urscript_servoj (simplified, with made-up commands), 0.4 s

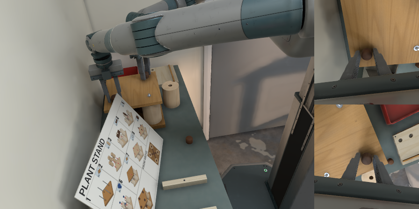R joints 52 47 -65 103 65 -91 77, 571 -292 179, 0 0 -100, -44 -90 0, 38. L joints 79 -13 -108 38 96 -72 -26, 697 -126 179, -1 0 -100, -98 -20 1, 38. Torso joints 912. Base. Camera 434 669 768, 8 -77 -63, -99 -1 -12
right: servoj([0.9131, 0.8163, -1.1361, 1.8024, 1.1259, -1.5952, 1.3430])
right: rq_move(179)
left: servoj([1.3840, -0.2308, -1.8877, 0.6689, 1.6749, -1.2571, -0.4608])
left: rq_move(180)
set_torso([0.912])
set_base([0.000, 0.000, 0.0000])

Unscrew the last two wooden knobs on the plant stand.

right: servoj([0.9141, 0.8158, -1.1380, 1.8008, 1.1292, -1.5943, 1.3601])
right: rq_move(255)
left: servoj([1.3836, -0.2261, -1.8813, 0.6816, 1.6606, -1.2571, -0.4681])
left: rq_move(255)
set_base([0.000, 0.000, -0.0002])
